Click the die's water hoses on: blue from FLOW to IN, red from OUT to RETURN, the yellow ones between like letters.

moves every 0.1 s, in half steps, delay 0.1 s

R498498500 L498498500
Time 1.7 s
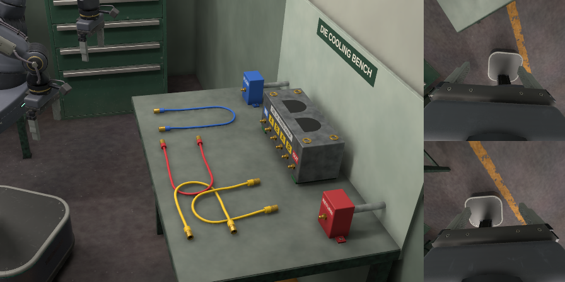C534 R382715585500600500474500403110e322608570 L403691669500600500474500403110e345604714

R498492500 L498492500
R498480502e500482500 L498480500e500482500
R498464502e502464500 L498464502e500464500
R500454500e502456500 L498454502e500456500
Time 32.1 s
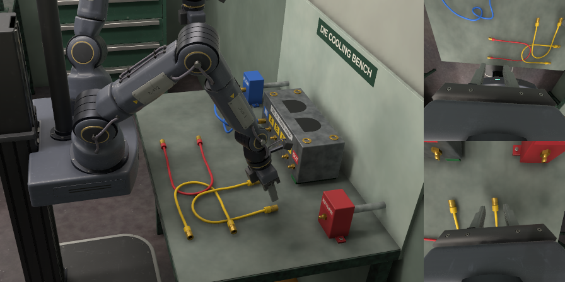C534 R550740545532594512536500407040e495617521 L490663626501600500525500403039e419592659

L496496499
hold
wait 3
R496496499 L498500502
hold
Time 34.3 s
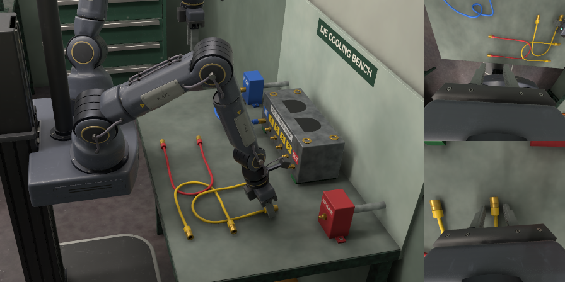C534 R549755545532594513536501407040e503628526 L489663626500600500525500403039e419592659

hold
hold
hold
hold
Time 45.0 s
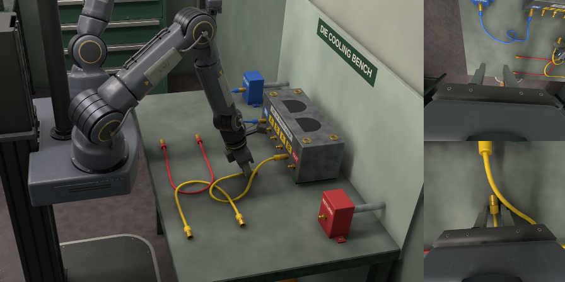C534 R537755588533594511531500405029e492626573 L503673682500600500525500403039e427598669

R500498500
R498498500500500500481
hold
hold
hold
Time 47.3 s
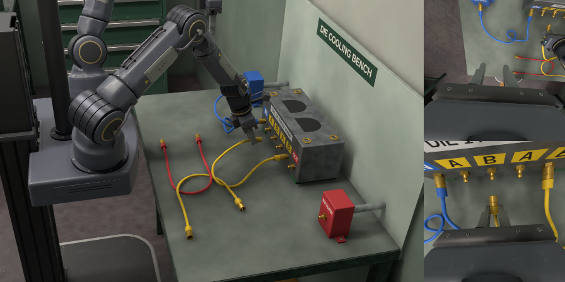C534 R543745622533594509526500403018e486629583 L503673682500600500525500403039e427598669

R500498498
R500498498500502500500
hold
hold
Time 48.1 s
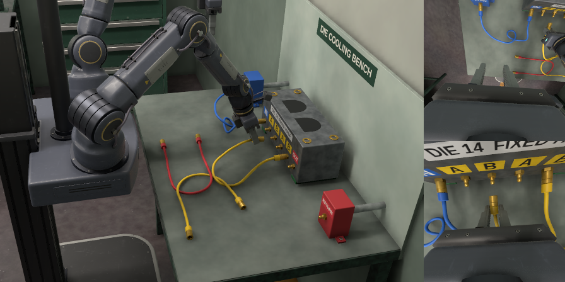C534 R546745622535593508524500403018e487630583 L503673682500600500525500403039e427598669

R522498501
R520498503
R517498505502500498500
R516498503
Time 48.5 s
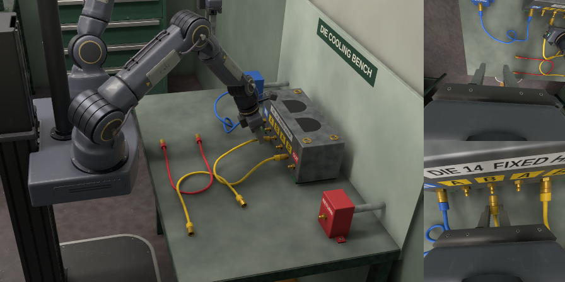C534 R550745623536593508524500403018e489633583 L503673682500600500525500403039e427598669

R516498503
R518498501
R522496503
R528496504
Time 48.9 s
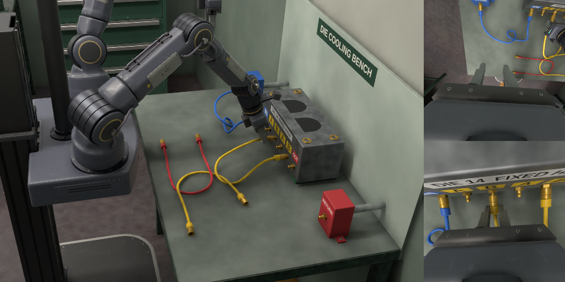C534 R552745623535593508524500403018e491634582 L502672682500600500525500403039e427598669

R534496505
R538494506
R534494505
R532494505
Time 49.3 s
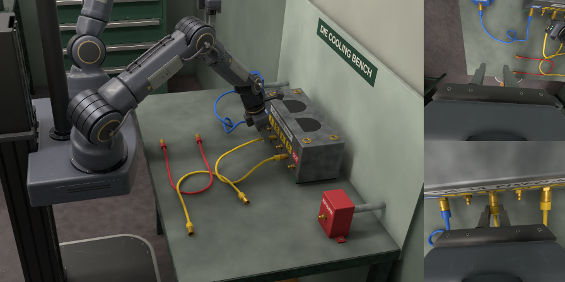C534 R553745624533594507524499403018e493636581 L502672682500600500525500403039e427598669

R524496504
R512496500
R502498498
R493498495
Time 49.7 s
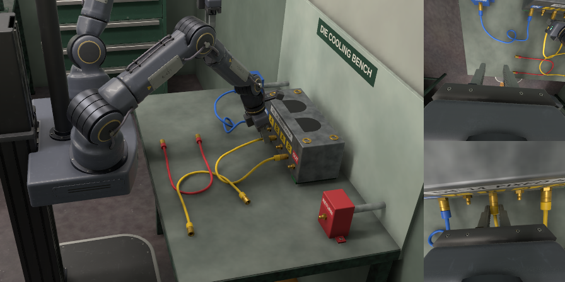C534 R553745624534594508524500403018e491635582 L503673682500600500525500403039e427598669

R493498495
hold
hold
hold
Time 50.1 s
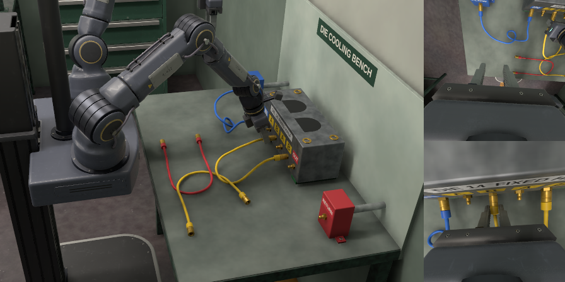C534 R553745624536593509524500403018e491634582 L503673682500600500525500403039e427598669

R496496497
R500496498500500500518
R502496498
hold
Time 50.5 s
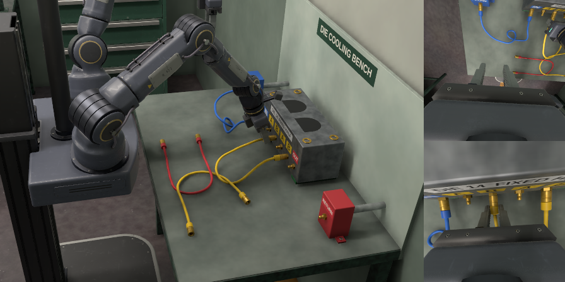C534 R553745624536593509524500403018e491635582 L503673682500600500525500403039e427598668

hold
hold
hold
R496498497
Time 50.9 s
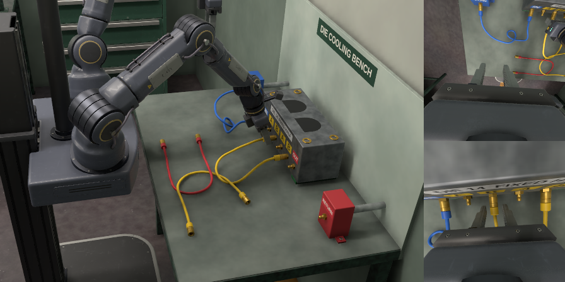C534 R554745624536593509524500403036e491634582 L503673682500600500525500403039e427598669

R492484497
R489470494500502500500
R482458483500506500500
R475454468500516500500
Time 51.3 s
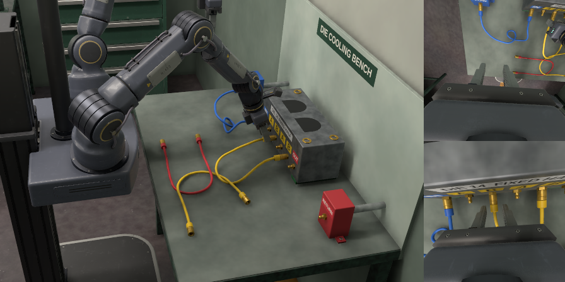C534 R552739622536593508522500402036e488629581 L503673682500600500525500403039e427598669

R467468430500538502500
R462488393500560502503
R462502370500572502500
R461508362500576502504
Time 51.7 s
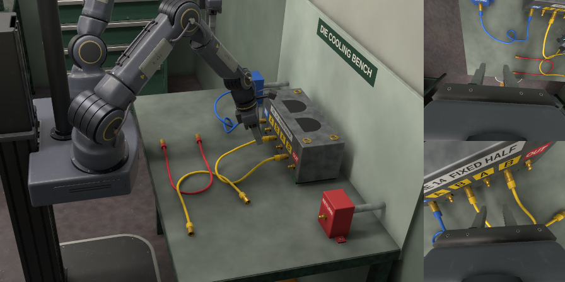C534 R543736598535593491475500403036e479620581 L503673682500600500525500403039e427598669

R461510362500576502500
R461512362500578502500
R462514360500580502500
R462512370500574502500
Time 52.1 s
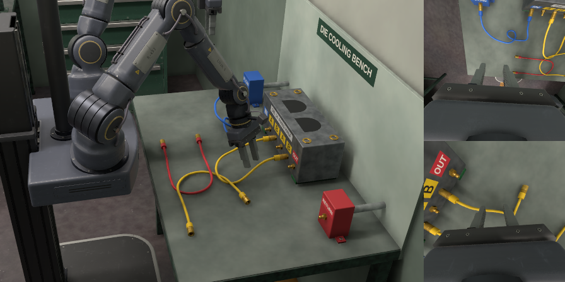C534 R536738571525594476430500429040e478618581 L503673682500600500525500403039e427598669

R472508408500552502500
R483504445500530500500
R492500472500514500500
R497500491
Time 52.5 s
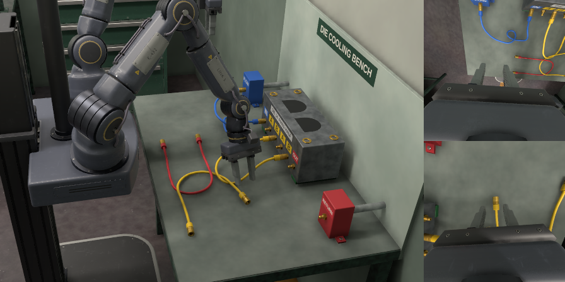C534 R532740557517594470413500451040e480618579 L503673682500600500525500403039e427598669

hold
hold
R498514500504500503500
R496532499508500503500
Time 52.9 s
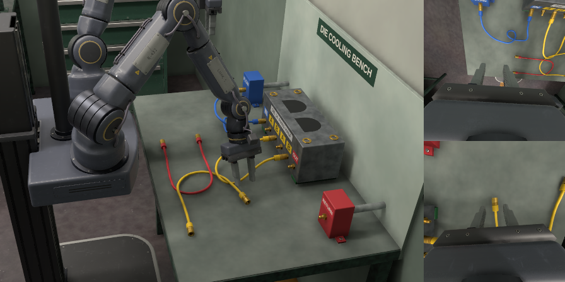C534 R532741557516594471413499451040e481619578 L503673682500600500525500403039e427598669

R496546499510500504500
R496554499510500504500
R498548500
R498538500
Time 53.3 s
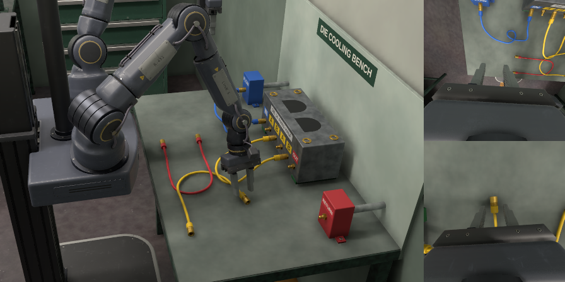C534 R531752557513596476413500451040e489625576 L503673682500600500525500403039e427598669

R498520500
hold
hold
R498498498500500500470
hold
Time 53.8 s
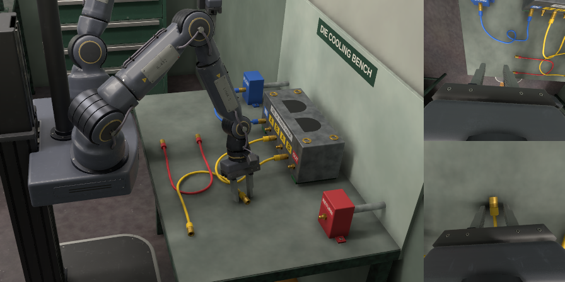C534 R531755557513596476413500451040e490627577 L503673682500600500525500403039e427598669

hold
hold
hold
hold
hold
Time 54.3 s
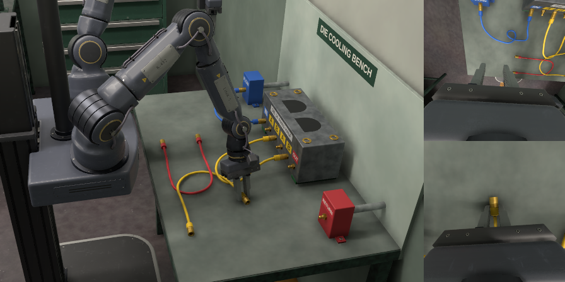C534 R531755557513596476413500451018e490627577 L503673682500600500525500403039e427598669

hold
R500478500e496482485
R500452500e485462479
R499434506500494500500e470452483
R503428521500482500500
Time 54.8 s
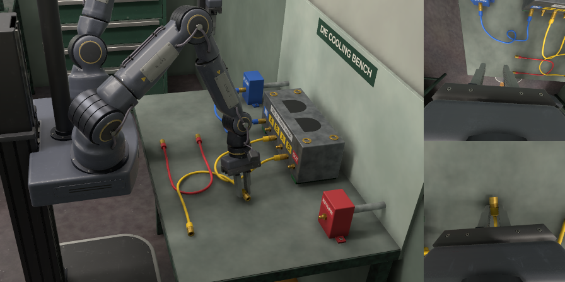C534 R531746558514596476414500449018e486620574 L503673682500600500525500403039e427598669

R510440554498458498500
R514460587496432497500
R517482606496418497500
R519494606499418496500
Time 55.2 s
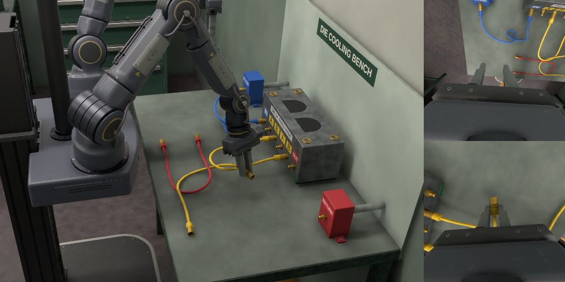C534 R534737575525595483445500417018e479615575 L503673682500600500525500403039e427598669

R519498608499416496500
R519500610501414496500
R524508601501422496500 L498498498
R534518592503432494500
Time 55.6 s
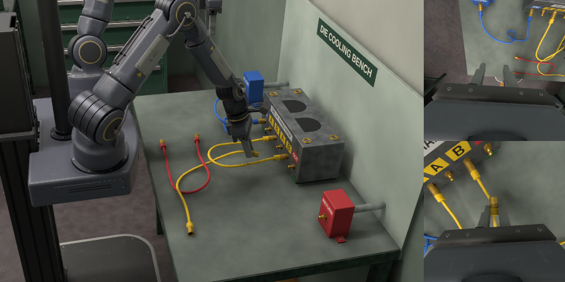C534 R538737596533595499498500400018e482618575 L503673682500600500525500403039e427598669

R533524560503458496500
R528524527502482498500
R522522512
R515518504
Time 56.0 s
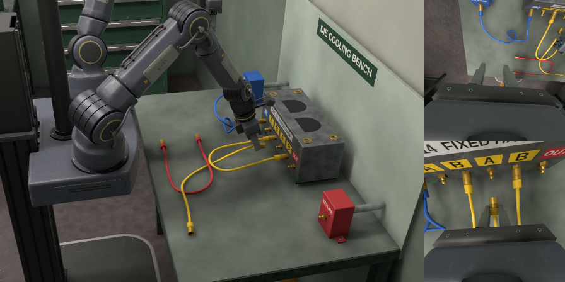C534 R545743608534594509525500403018e490625574 L503673682500600500525500403039e427598669

R508508499500500500500
hold
R500498498
hold
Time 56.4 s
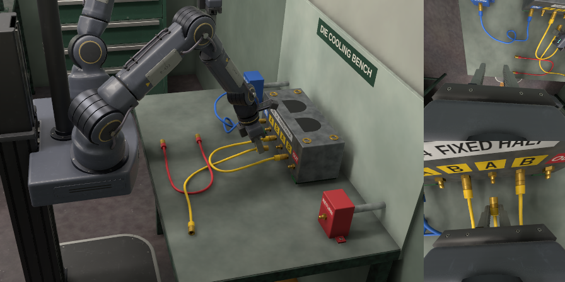C534 R547745608533594509525500403018e491626574 L503673682500600500525500403039e427598669

hold
R504498499
R512498500
R518498501
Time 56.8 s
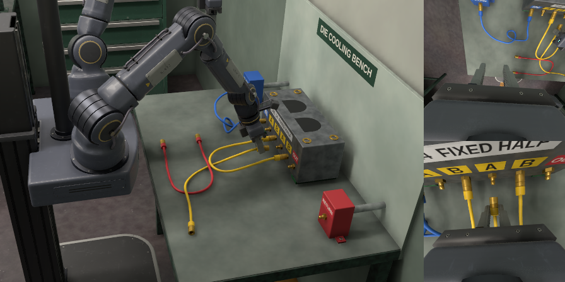C534 R549745608534594509525500403018e492627574 L503673682500600500525500403039e427598669

R522498501
R522498503
R518498503
R516498503
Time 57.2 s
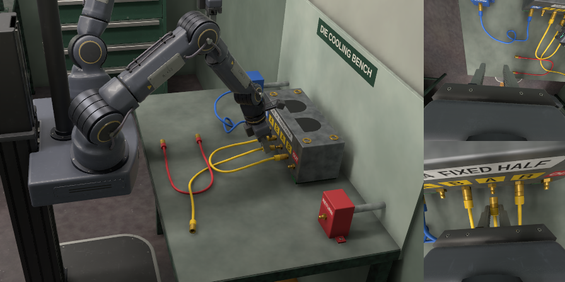C534 R553745609533594509525500403018e494630573 L503673682500600500525500403039e427598669

R516498503
R518498503
R518496503
R524496504
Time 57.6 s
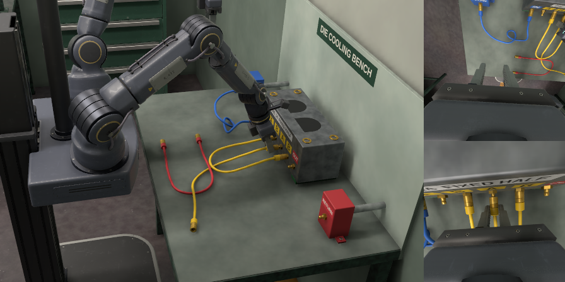C534 R556745610532594508525500403018e496632572 L503672682500600500525500403039e427598669

R530494505
R536494506
R539494508
R539494508
